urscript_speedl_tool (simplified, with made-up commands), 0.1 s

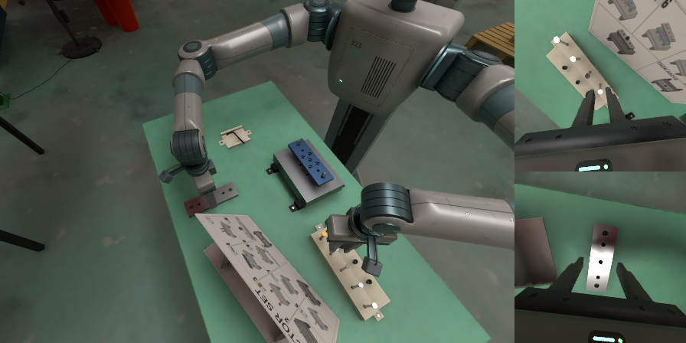R -171 692 348, 0 100 0, -46 0 89, 78. L 209 617 155, 0 100 0, -100 0 5, 26. Base. Camera 741, -1 84 54, 100 1 0

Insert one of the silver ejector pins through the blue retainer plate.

right: speedl(in_tool([0.000, 0.000, 0.000, 0.00, 0.00, 0.00]), a=5)
right: rq_move(100)
left: speedl(in_tool([-0.004, 0.002, 0.025, 0.00, 0.00, 0.00]), a=5)
left: rq_move(204)
set_base([0.000, 0.000, 0.00])
